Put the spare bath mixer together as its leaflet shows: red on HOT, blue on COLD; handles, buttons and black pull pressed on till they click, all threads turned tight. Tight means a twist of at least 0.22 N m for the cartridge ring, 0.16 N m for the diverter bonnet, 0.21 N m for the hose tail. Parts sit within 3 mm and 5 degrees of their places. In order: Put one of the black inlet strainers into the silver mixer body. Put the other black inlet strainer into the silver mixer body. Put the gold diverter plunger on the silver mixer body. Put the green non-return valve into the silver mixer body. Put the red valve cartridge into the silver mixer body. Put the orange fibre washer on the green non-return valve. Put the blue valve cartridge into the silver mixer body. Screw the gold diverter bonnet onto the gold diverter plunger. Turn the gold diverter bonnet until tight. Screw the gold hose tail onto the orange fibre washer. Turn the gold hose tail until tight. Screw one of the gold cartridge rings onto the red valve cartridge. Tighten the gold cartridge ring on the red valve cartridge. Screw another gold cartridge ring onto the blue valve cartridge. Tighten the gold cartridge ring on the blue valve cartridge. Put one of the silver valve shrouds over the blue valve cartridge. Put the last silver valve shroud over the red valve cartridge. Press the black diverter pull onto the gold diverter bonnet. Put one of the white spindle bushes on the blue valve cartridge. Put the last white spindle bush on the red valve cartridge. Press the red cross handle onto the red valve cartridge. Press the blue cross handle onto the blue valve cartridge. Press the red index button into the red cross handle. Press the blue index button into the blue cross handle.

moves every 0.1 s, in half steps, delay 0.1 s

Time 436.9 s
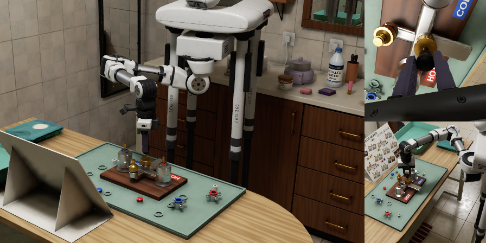C522 R471705686499600501507499600024e432650767

hold
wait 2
R500504498
R500510498
R500514500
R500518500
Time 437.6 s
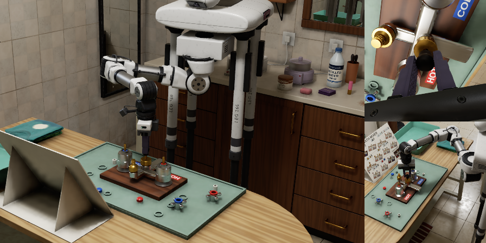C522 R471706686499600501507499600024e432650767

R500520500
R500514500
R500496500
R500478500
R500476500
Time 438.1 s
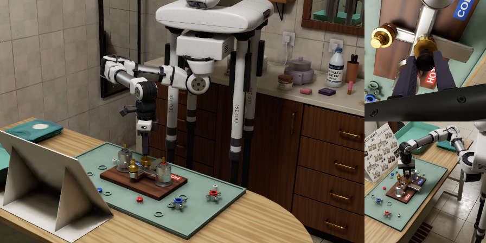C522 R471705686499600501507499600024e432649767

R500486502
hold
hold
R500502502
R500508502
R500514500
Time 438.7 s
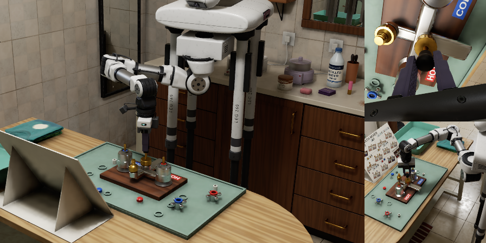C522 R471704686499600501507499600024e432649768

R500516498500500500514
hold
R500502500
hold
hold
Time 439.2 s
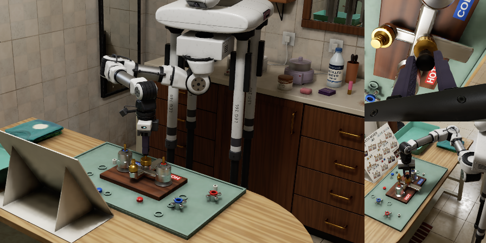C522 R471706686499600501507499600033e432650767

hold
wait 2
R500476502500494500493
R494452506500484500500
R472444526500464500500
R451452549500446500500e494504560
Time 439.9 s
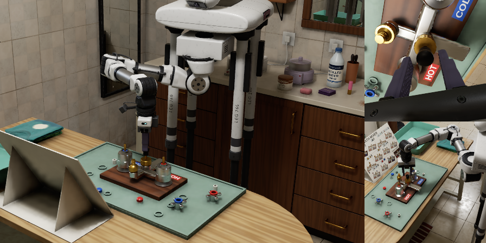C522 R470701687499600501501499600035e432648768

R431474566500438500500
R421496573500436500500
R419514575500436500500e505506603
R423530573500436500500e510508597
R436556562500436502500
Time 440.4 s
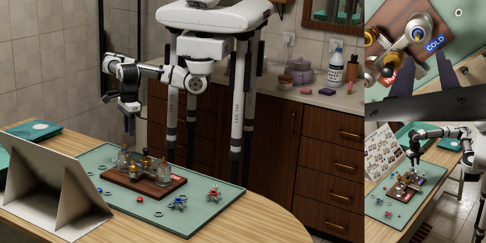C522 R450697705500600500444499583031e432651796

R449582547500436502500
R460596535502438500500
R470594528502442500500
R483578517500456502500
R491556507500474502500
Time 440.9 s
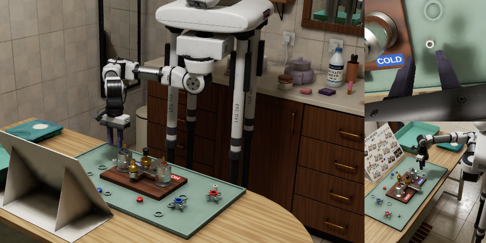C522 R439717716500600501410499544031e433664806

R496528504500488500500
hold
R500500500
hold
R500502498
R502514500
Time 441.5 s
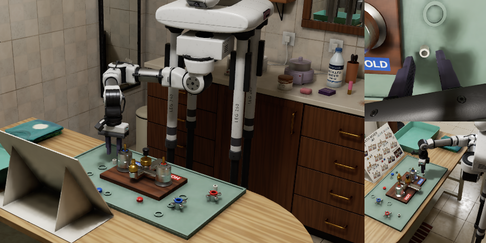C522 R438724717500600501405499532031e433667807

R502526502
R502530502
R500528500
R500522500
R500516500
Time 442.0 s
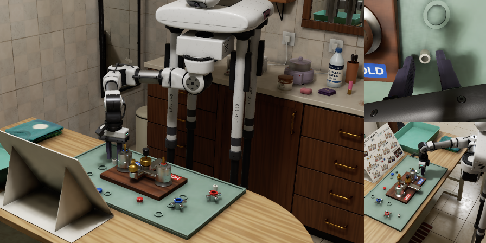C522 R438731717500600501405499532031e434671807

R500508500
hold
hold
R500500500500500500475
hold
hold
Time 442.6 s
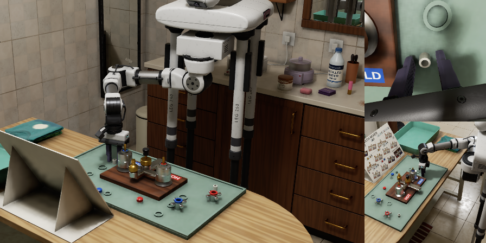C522 R438732717500600501405499532029e434671807

hold
hold
hold
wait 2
R502476496
R505448492
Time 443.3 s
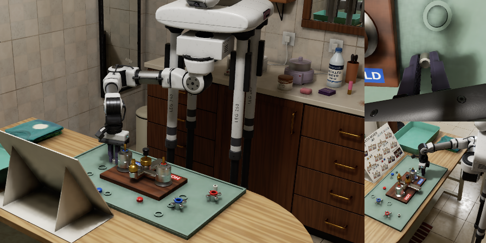C522 R438731717500600501405499532015e434670807

R513424481
R522408467
R527402458e489454453
R529404454e490458441
R534414446e492454433
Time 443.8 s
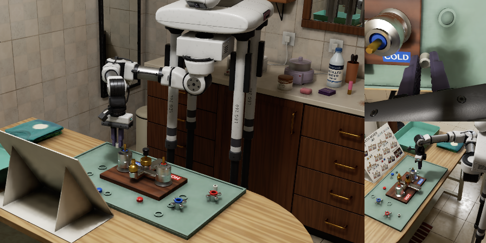C522 R444707708499600501405499533015e431659797

R536432440e495456429
R531470450
R523498463
R511508481
hold
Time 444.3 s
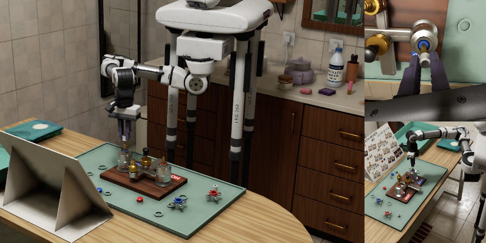C522 R451699697500600501405499533015e430653784

R500502500
hold
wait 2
R500502500
R500506500
R500510500
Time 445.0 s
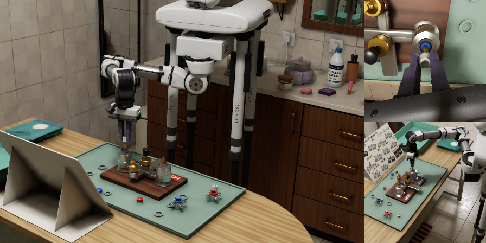C522 R451699697500600501405499533015e430653784

R498512500
R498510500
R500510500
R500512500
R500512500
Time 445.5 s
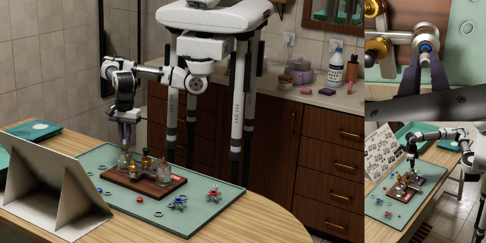C522 R451702697500600501405499533015e430654784

R500510500
R500510500
R500510500
R500512500
R500512500
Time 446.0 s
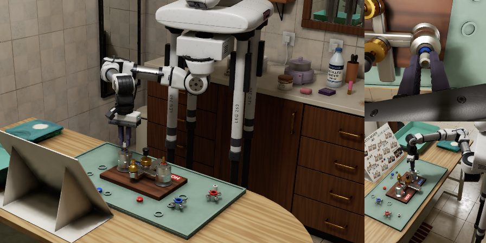C522 R451705697500600501405499533015e430656784

R500510500
R500510500
R500510500
R500508500
hold
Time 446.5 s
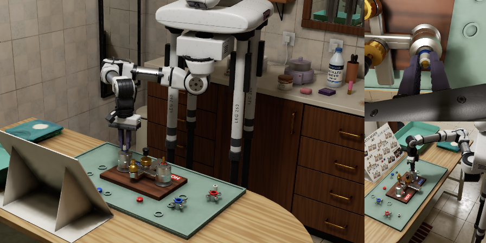C522 R451708697499600501405499533015e430657784

hold
R500500500
hold
R500500500500500500513
hold
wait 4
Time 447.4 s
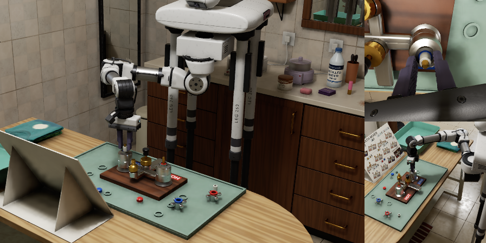C522 R451708697499600501405499533028e430657784

hold
hold
R500478500500500500504
R502454498
R516432495
R537428488
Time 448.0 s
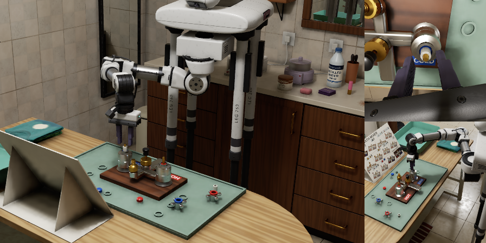C522 R451702697500600501405499533032e430655784

R566452478
R588482470
R598496467e507490430
R600500467
R598508469
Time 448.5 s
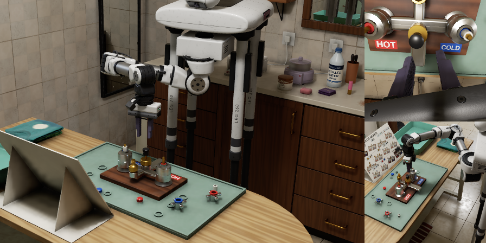C522 R474693689499600501405499533032e432647767

R596516468
R596526468500500498500
R592536468
R590542468
R590542470e532516418
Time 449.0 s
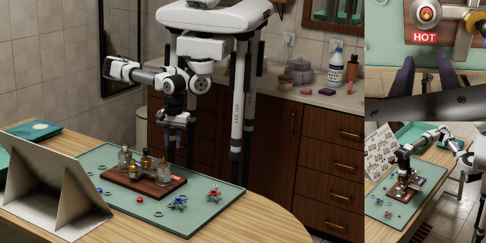C522 R500701680499600501405499533032e438646746

R590542470
R590542468
R590542468
R590542470
R582548473
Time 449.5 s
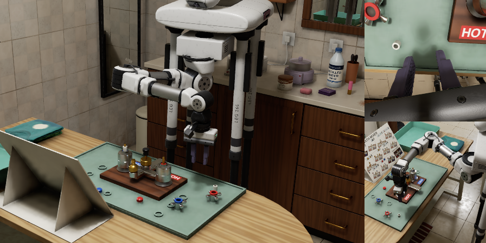C522 R524712672499600501405499532032e451650724

R570552477
R543550485
R518542493
R504526498
hold
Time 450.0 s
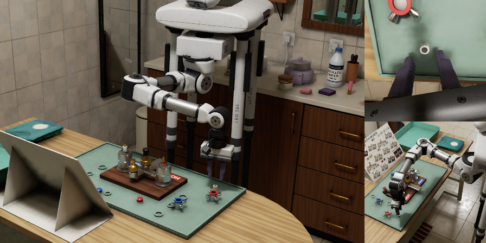C522 R535724669499600501405499532032e458655715

hold
hold
hold
R498514498
R498528496
R500530496
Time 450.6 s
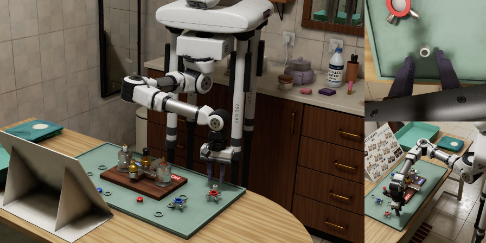C522 R535726668499600501405499532032e458656715

R500526498
R500522500
R500518500e498518500
hold
hold
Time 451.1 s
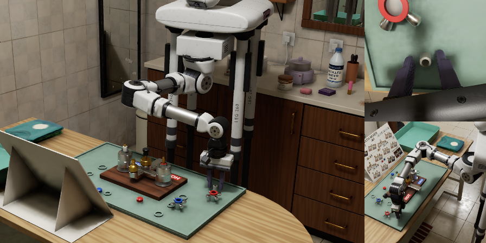C522 R535732668499600501405499532032e458660714

hold
R500500500500500500475
hold
hold
hold
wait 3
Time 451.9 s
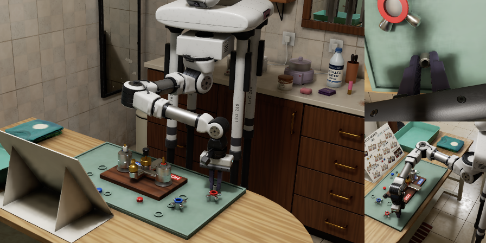C522 R535732668499600501405499532015e458661715

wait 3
R494478502
R486454501
R462438501
R440434504
R423434505
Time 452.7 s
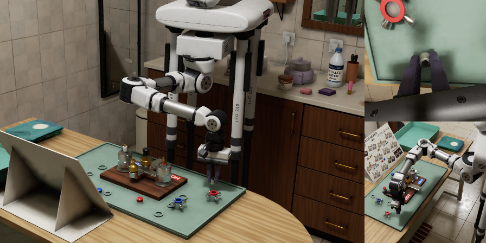C522 R529722668499600500405499532015e453654720

R417436506
R415436506
R416436504
R414438504
R414440504
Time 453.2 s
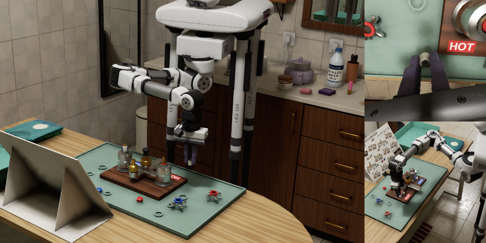C522 R509706669500600500405500532015e444648733

R414448504
R420462505500500502500
R448496502
R476524500e491520511
R494526500
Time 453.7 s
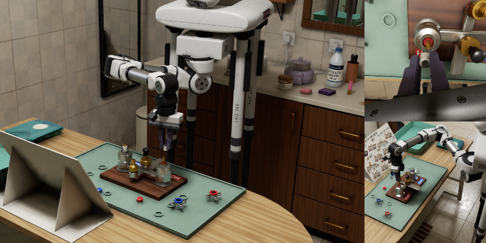C522 R488697671499600501405499532015e438645746

hold
R500500500
hold
R500502500
R500506500
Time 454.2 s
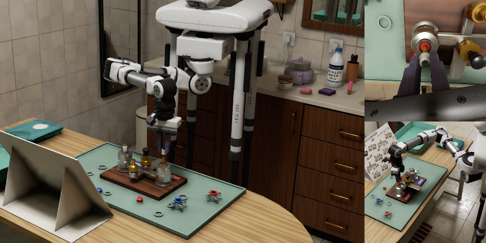C522 R487699671499600501405499532015e438646746

R500508500
R500510500
R500512500
R500512500
R500510500
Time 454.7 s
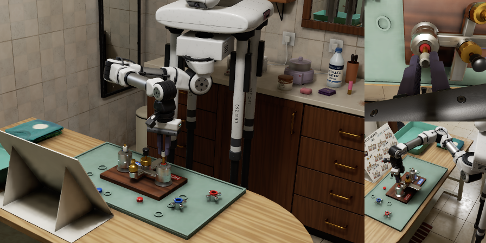C522 R487702671499600501405499532015e438648746

R500510500
R500510500
R500510500
R500512500
R500512500
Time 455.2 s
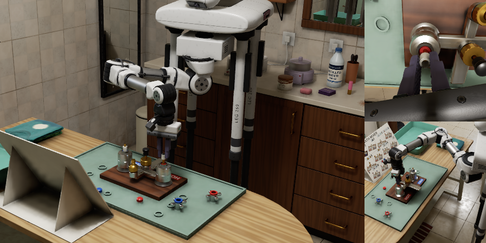C522 R487704671499600501405499532015e438649746

R500510500
R500510500
R500510500
R500512500
R500510500
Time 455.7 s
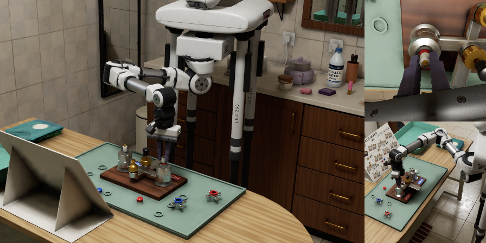C522 R487707671499600501405499532015e438650746

R500506500
hold
hold
hold
R500500500500500500513
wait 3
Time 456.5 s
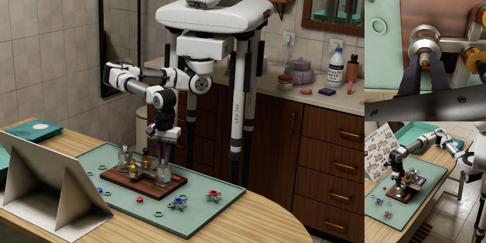C522 R487708671499600501405499532020e437651746

hold
hold
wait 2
R500476500500500500516
R504452498500502500500
R525438488
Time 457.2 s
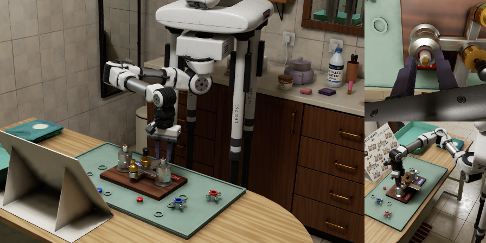C522 R487705671499600501405499533028e438650746

R550442477500502500500
R573476465500504500500
R587512458500504500500
R591536456500504500500
R589546458500504500500
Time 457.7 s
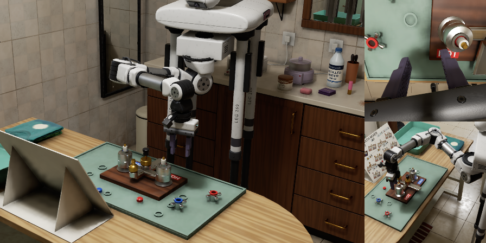C522 R504699663499600501406499535044e445644734

R587550460500504500500e549528429
R585552460500504498500
R581554461
R570556467498504500500
R546552477
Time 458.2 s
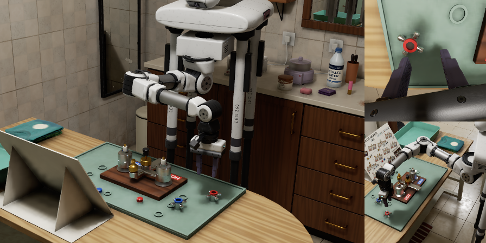C522 R529715651499600501408498539044e462652712

R523546490
R506526496
hold
R500500500
hold
R500502500
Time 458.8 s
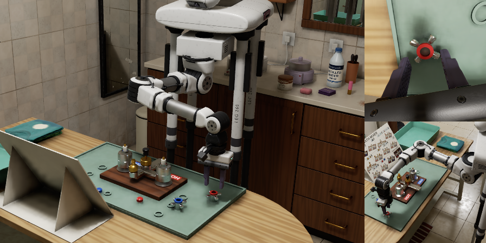C522 R532721650499600501408499539044e464655710

R500514500
R500526500
R500530500
R500524500
R500520500
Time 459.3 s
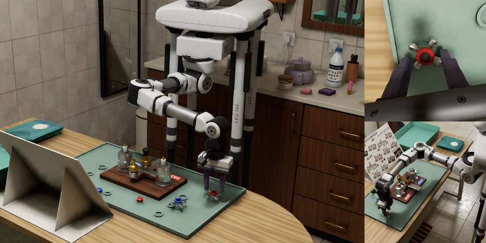C522 R532726650499600501408499539044e464657709

R500516500
R500510500
hold
hold
R498498500500502500471
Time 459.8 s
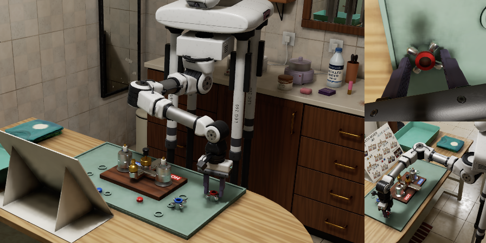C522 R532729650499600501408499539044e465659709

hold
R500500500500500500500
hold
hold
hold
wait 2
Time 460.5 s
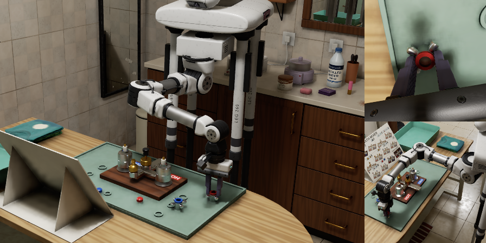C522 R532728650499600500408499540027e464658709

R494480504500496500500
R483458507500492500500
R463440516500484500500
R444432528500476500500
R432430533500474500500
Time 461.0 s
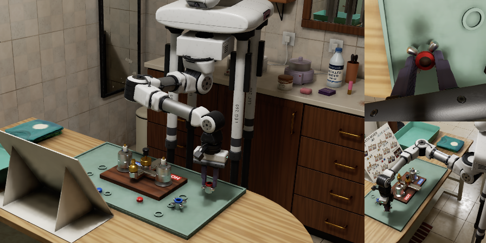C522 R526719652499600500405499531027e461654712

R427432535502472500500
R425434537502470500500
R423436537502472500500
R423436537500472500500e460486561
R423438535500472500500e464488562
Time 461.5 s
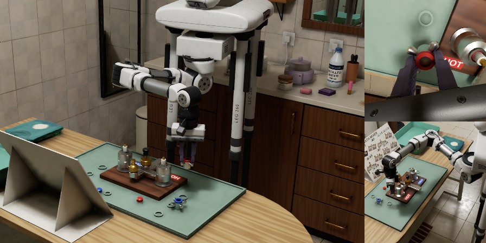C522 R504699663499600500400499503027e446645732

R421452537502472500500
R423470537502474500500
R444500526500482500500
R469524514500490502500
R488522503
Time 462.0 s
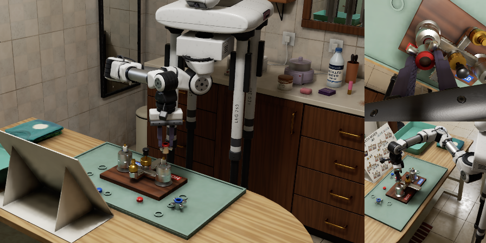C522 R488693670500600501401500484027e439645745

R498508500500498500500
R500500500
hold
R500502500
R500512500
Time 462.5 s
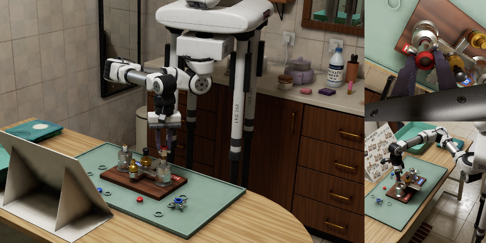C522 R487696671499600501402499483027e438647746

R500524500
R500526500
R500522500
hold
R500502500
